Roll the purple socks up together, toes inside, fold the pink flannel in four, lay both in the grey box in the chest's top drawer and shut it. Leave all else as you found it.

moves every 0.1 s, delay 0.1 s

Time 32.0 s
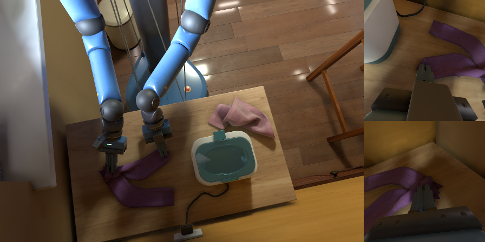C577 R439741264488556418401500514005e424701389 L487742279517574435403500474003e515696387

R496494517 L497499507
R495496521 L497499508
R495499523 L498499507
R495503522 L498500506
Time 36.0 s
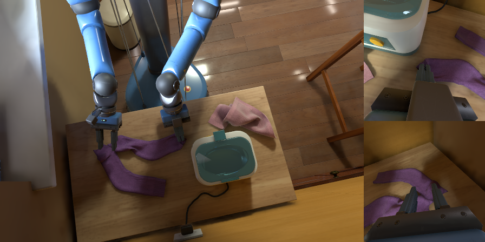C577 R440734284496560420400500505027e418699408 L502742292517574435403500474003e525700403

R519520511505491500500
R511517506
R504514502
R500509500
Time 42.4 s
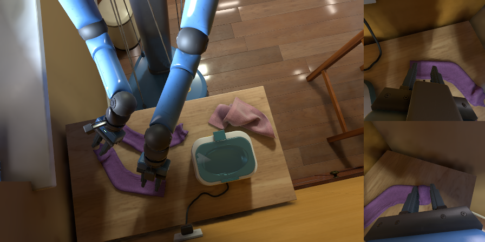C577 R430729281449569449430500571030e427700383 L476729248482579441405500530037e512682359

L500500501
hold
L500500500
hold
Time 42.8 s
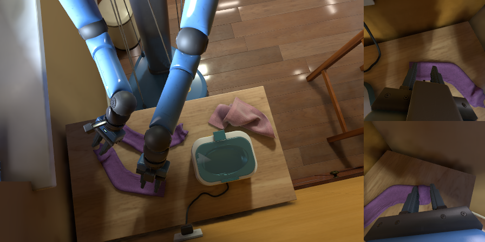C577 R430729281449569449429500571030e427700383 L476729248482579441404500530037e512682359

hold
hold
hold
R501505498500501500500 L501505498
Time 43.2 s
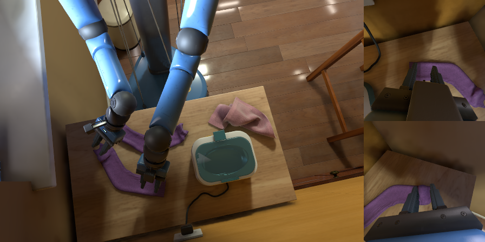C577 R430729281449569449429500571030e427700383 L476729248482579441404500530037e512682359

R502513496 L501513495500501500500
R503522495500501500500 L501522493
R503528495 L502528493500501500500
R502526497 L501525496
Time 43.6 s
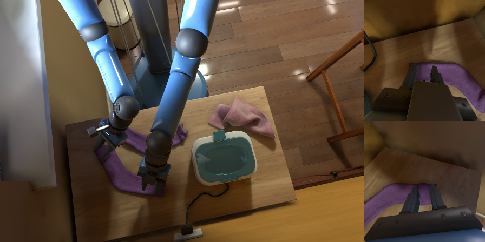C577 R431738279448569450431500572030e428700381 L476738246481579442405500531037e511679355

R501519500 L500518499
R500511501 L500511501
R500505501500500500490 L500505501500500500487
R500502500 L499502502
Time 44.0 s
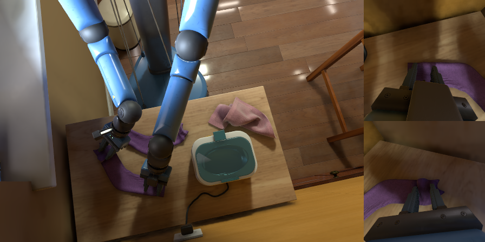C577 R431743279448569450431500572030e428700380 L476744245481579441405500531037e511678354

R501502499500500500490 L498502502500500500490
R502502498 L497502502500500500490
R504502497501500499490 L496502502500500500490
R504502497501500500490 L495502503501500500490
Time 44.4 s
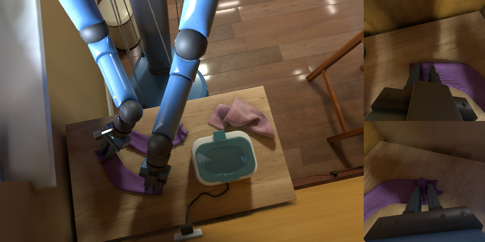C577 R432743278448569450431500572020e428700380 L475744246481578441405500531027e511679355

R503502497501500500490 L495502504501500500490
R503502498500500500490 L496502503500500500490
R502502499500500500495 L497502502500501500491
R501502499501500499495 L498502501501501500492
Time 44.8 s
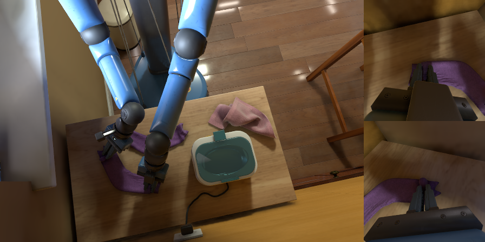C577 R434743277448569450431500572004e429700378 L474744247480578441405500531017e510679355

L499502501501500500492
hold
L500502500500500500495
hold
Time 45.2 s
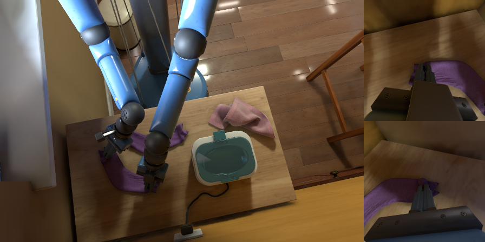C577 R434743277448569450431500572004e429700378 L473744248480578441405500531008e510679356

hold
hold
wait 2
R500497500 L500497501
R500490500 L501490501
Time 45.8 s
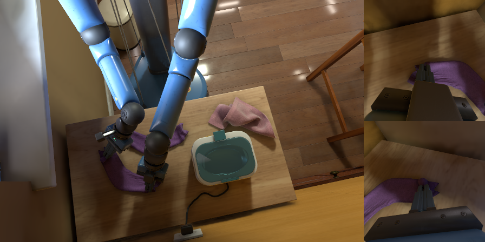C577 R434743277448569450431500572004e429700378 L473744248480578441405500531003e510680356

R501478501 L502478502
R502468502500499500500 L503468505500499500500
R505465504500496500500 L507464512500496500500
R508467504500492500500 L513467519500492500500
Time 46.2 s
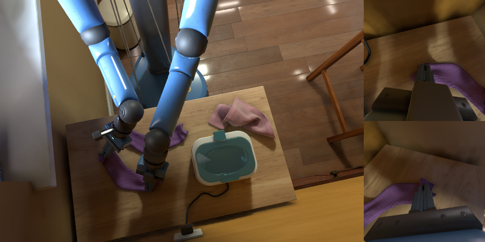C577 R434733277449570450430500571004e429700379 L475733249481579441405499530003e512684361

R512477504500486500500 L520478527500486499500
R516487504500481501500 L526488533500481499500
R518493503499478501500 L529494536500478500500
R518497504499478500500 L530497537500477500500
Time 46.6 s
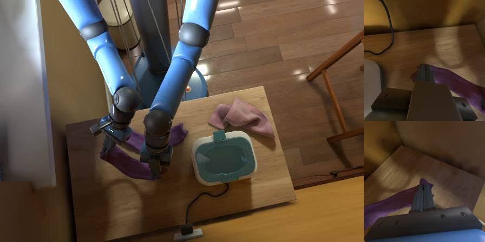C577 R440724279462569439415499553004e426701385 L484724262495579438400500508003e515692374

R517500506500479499500 L529500538500478500500
R515504510500482500500 L526504538500481500500
R510511517500488500500 L518513536500487499500
R506519524500494500500 L509521533500494499500
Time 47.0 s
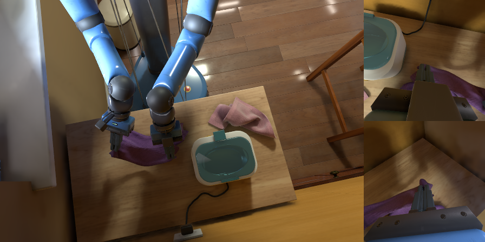C577 R447724282479569431404500528004e423701392 L495724276512579439402499480003e518696384

R503523525 L504524528500498500500
R501524522 L502524523
R501523518 L500523518
R501521514 L500521514
